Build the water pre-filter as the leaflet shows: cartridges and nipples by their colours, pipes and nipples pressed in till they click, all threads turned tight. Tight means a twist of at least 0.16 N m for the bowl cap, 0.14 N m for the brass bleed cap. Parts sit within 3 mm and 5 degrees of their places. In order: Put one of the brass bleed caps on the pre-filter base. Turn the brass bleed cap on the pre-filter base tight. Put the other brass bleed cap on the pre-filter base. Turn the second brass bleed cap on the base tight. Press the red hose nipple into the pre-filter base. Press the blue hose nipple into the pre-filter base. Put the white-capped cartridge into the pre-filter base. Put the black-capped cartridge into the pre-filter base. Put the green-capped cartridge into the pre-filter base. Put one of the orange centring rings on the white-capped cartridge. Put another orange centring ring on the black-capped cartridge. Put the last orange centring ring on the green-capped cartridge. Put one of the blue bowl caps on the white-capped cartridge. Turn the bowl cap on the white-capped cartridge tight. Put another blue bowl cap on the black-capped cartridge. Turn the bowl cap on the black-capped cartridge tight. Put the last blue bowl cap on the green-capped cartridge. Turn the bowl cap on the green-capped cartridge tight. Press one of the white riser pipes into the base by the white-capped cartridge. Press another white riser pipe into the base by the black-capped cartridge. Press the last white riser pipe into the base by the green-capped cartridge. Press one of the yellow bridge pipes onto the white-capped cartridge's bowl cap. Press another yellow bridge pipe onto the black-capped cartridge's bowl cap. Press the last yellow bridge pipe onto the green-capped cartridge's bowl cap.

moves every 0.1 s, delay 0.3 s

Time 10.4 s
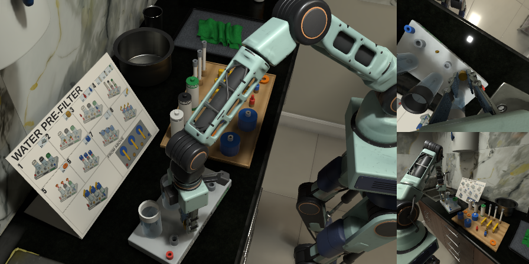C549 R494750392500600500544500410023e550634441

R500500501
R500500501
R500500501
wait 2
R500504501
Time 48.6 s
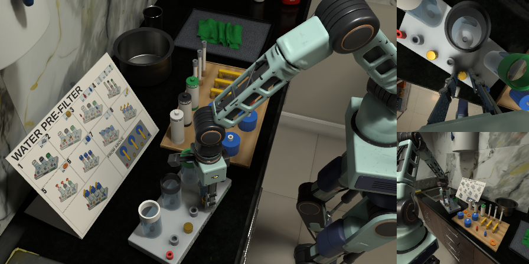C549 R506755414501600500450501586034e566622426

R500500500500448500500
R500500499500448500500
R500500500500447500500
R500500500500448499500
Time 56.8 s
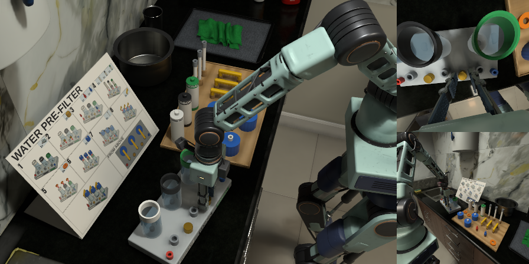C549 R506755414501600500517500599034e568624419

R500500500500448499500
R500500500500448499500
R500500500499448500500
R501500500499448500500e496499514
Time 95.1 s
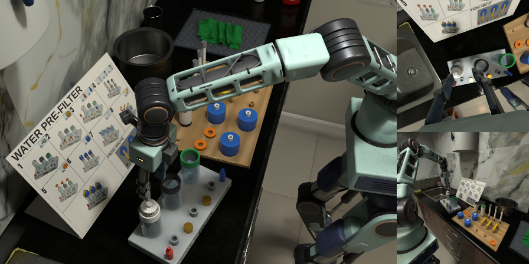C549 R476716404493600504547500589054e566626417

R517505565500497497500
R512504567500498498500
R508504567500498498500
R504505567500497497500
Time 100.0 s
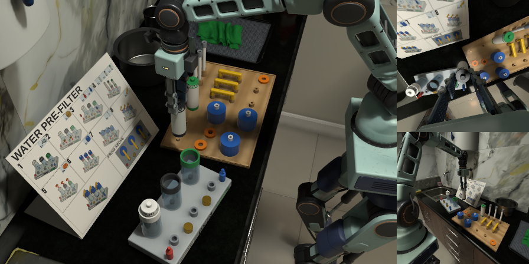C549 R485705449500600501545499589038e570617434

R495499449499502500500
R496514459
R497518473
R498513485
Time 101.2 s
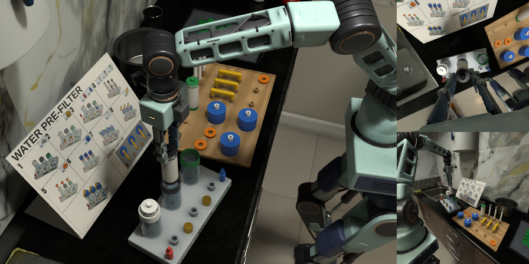C549 R482704413501600500549499587038e568623422

R500523500
R500531500
R500535500e494508492
R500534500
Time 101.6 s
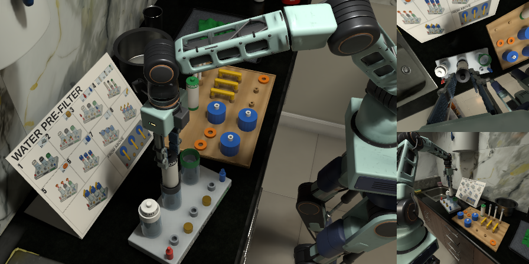C549 R482712413501600500549499587038e567624422

R500527500
R500520500
R500514500
R500510500
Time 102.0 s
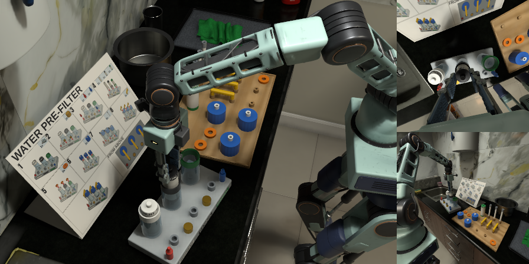C549 R482726413501600500549499587038e564627419

R501506501
hold
R500501500
hold
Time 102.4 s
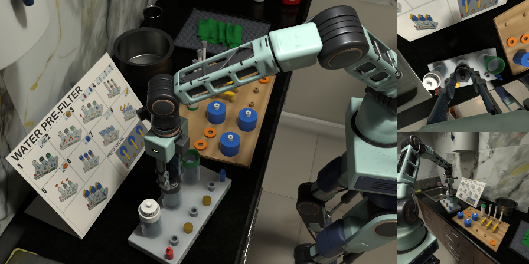C549 R482731413501600500549500587038e563628419

R500501500500500500516
hold
hold
hold
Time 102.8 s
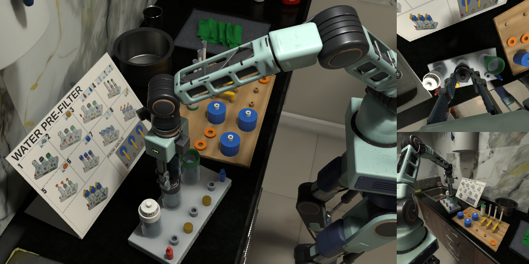C549 R482731413501600500549500587040e563628419

R500499500
R500493500
R500486500
R501476504
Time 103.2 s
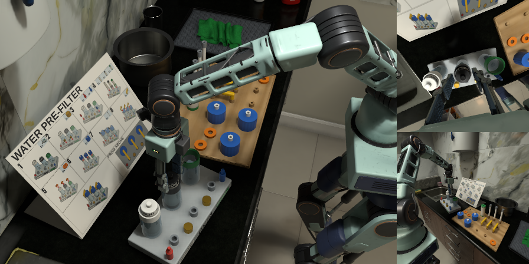C549 R482731413501600500549500587055e563628419

R502471511500501500500
R503478527500503500500
R505490544500504500500
R507499556500505499500
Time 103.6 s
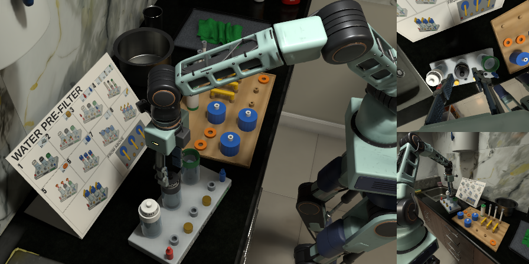C549 R483722416500600500550500587055e566625421

R509501562500506500500
R509502564500506500500e501493520
R509501564500506500500e498496519
R509501564501506500500e497498521
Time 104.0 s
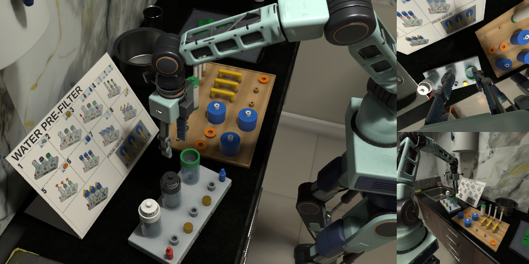C549 R485720438500600500556500583055e567620430

R509501564501505500500e496500522
R509502564501505500500e493502522
R509502564500506500500
R509503563500506500500
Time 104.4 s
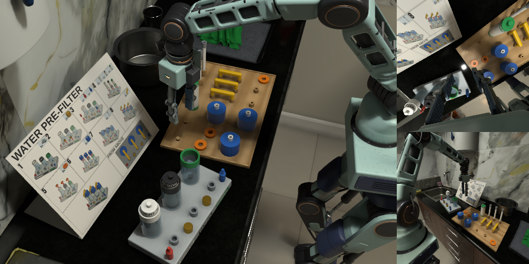C549 R489720467500600500563500578055e566619439

R509505562501505500500
R507510554501503500500
R506515543501502500500
R504514530
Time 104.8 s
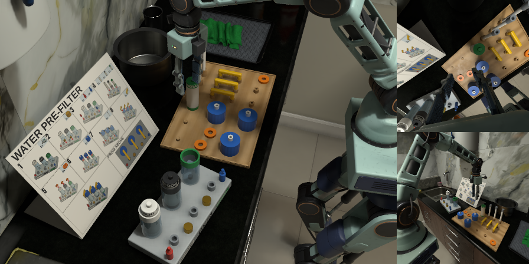C549 R493722495500600499570500572055e562621451

R502509517
R501504507
hold
hold
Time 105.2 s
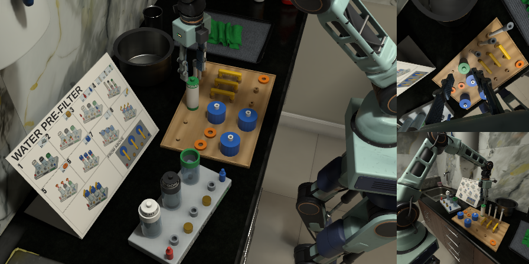C549 R495727509500600500571500571055e558625458

R499504500
R499510500
R499517500
R500520501
R500518501
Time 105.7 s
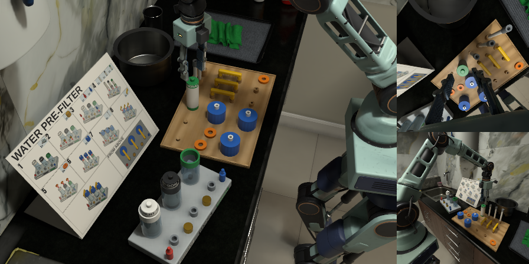C549 R495729510500600500571500571055e558626458

R500512500
R500506499
hold
hold
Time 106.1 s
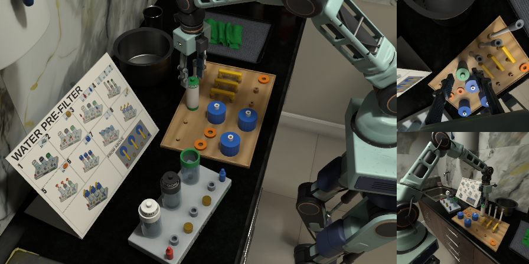C549 R495736510500600500571500571055e555628459

R500500500500499500478
hold
R500500500500500500500
hold
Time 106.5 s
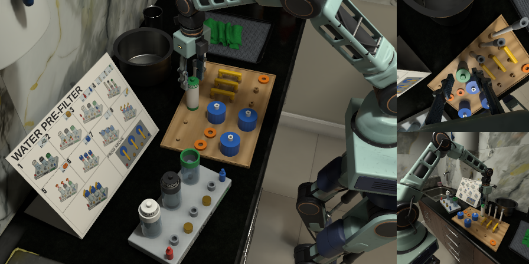C549 R495737510500600500570500571055e555628459

hold
hold
R500500500500500500492
hold
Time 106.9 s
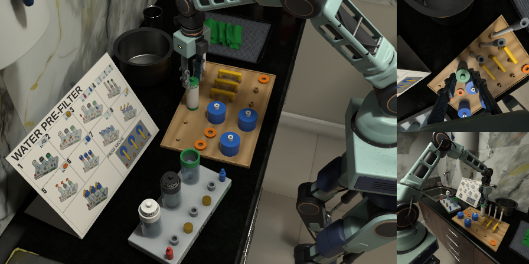C549 R495737510500600500570500571039e555628459

hold
hold
hold
R500494500
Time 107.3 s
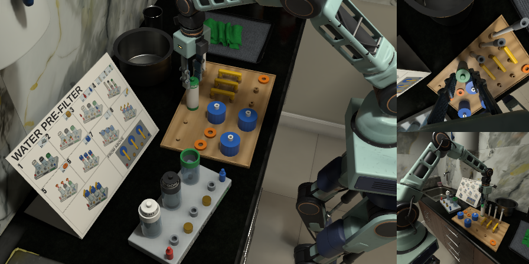C549 R495737510500600500570500571038e555628459

R500486499
R500475493e507491492
R500468484500499500500e512487487
R500469467500497500500e516484481
R500472453500495499500
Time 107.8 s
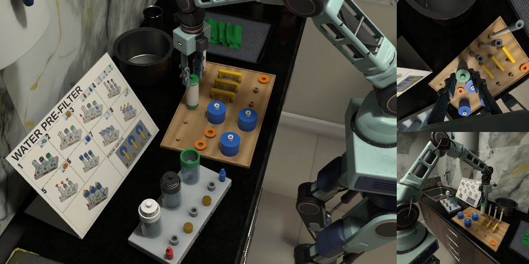C549 R495731509500600500570500571038e557626458

R499474445500494499500
R499474443500495500500
R500474444499495500500
R500474444499494499500
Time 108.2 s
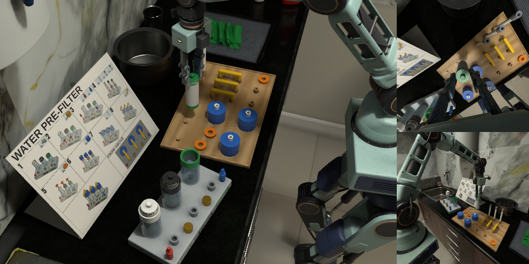C549 R494718490500600501565499576038e566618448

R499475444500495499500
R499475444500495500500
R499476445499495500500
R499479446499495500500
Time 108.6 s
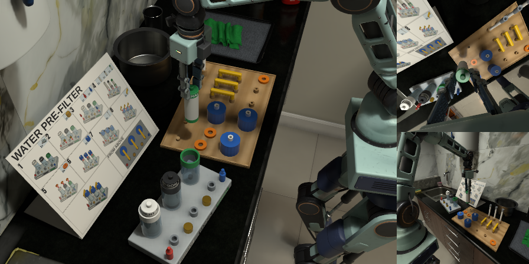C549 R494707465500600501559499581038e575613440

R499493453499496499500
R499506460
R499512473e499504487
R500509484
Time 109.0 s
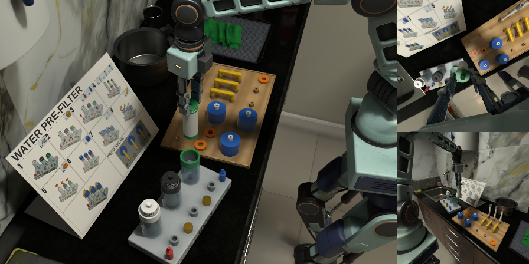C549 R494699442501600501553499585038e580611435

R500504494500500501500
R500502499
R500500500
hold
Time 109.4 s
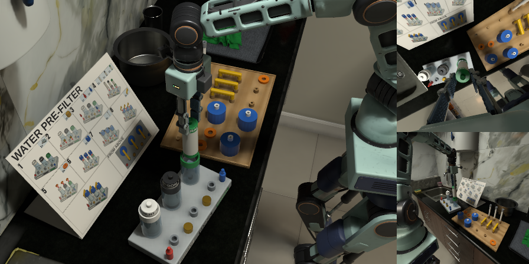C549 R494703434501600501553499585038e579612431

R500500500
R500505500
R500509500
R500513500
R500516500
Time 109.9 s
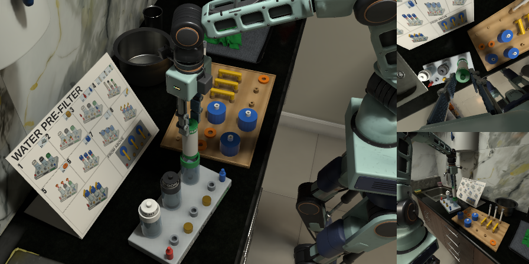C549 R494704434500600500553499585038e579613431

R500523500
R500530500
R500535501
R500534500
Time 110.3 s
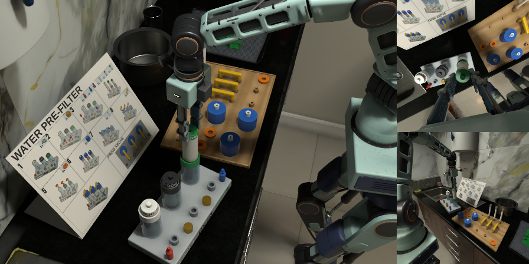C549 R494712433500600500553499585038e577614430

R500527500
R500520500
R500514500
R500511500
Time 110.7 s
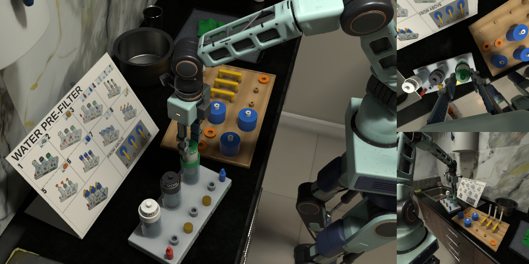C549 R494726434501600501553499585038e573617428

R501506500
hold
hold
hold
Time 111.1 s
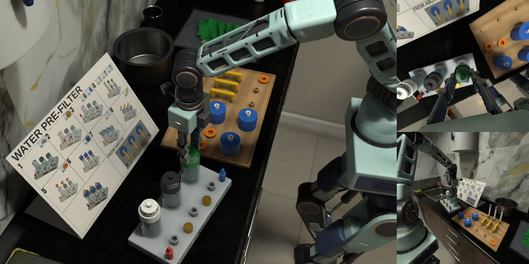C549 R494731434500600500553500585038e571619427

R500501500500500500516
hold
hold
hold
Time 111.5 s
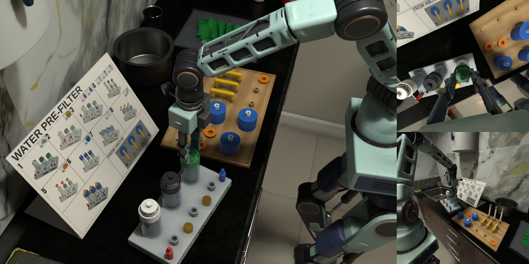C549 R494731434500600500553500585040e571618427

R500496500
R500490500
R500481501
R501471503500502500500
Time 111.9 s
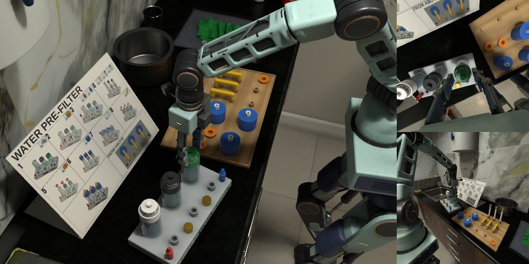C549 R494731434500600500553500585055e571618428

R504473512500508500497
R508485526500516500500
R512502539499524499500
R515517548499531500500e498500506
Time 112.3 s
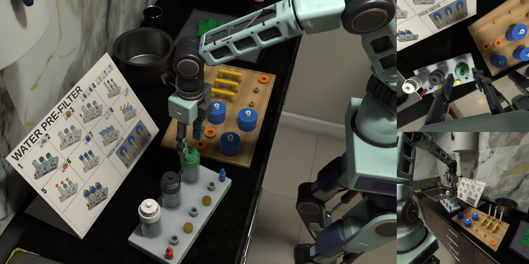C549 R495720436500600500558500582054e575615430

R516525552500533500500
R517529552501533500500
R515534550501529500500
R514541544500524500500
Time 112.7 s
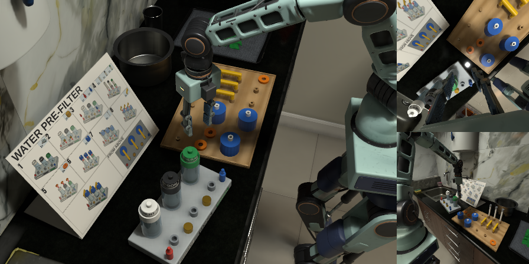C549 R501726456500600499587500550052e575614433

R511544536500517500500
R508542526501510500500
R505533515501505500500
R503522508
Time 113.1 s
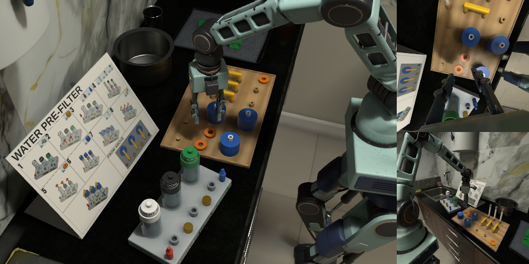C549 R507743475500600499599500514052e566620438

R501512503
hold
R500501500
hold
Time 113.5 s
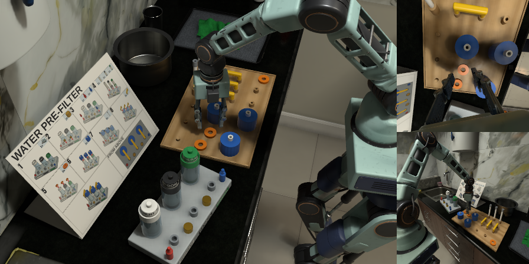C549 R508754480500600500600500510052e560624440

hold
R501503500
R501508500
R501515500
R501519500
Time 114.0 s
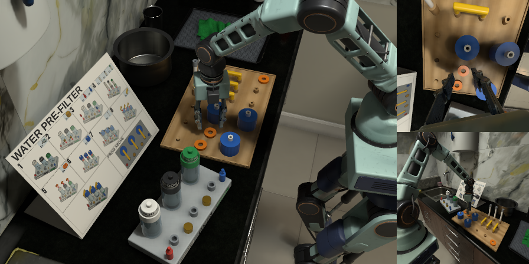C549 R509754480500600500600500510052e559625440

R501516500
R500511500
R500505500
hold
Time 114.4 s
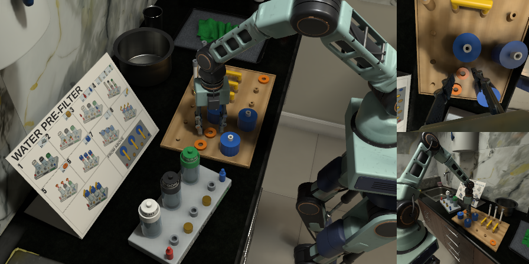C549 R509761480500600500600499510052e556628441

hold
R500500500500500500480
hold
hold
hold
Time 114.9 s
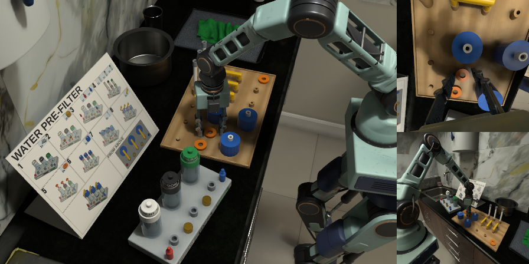C549 R509763480500600500600500510052e555629442

hold
hold
R500500500500500500495
hold
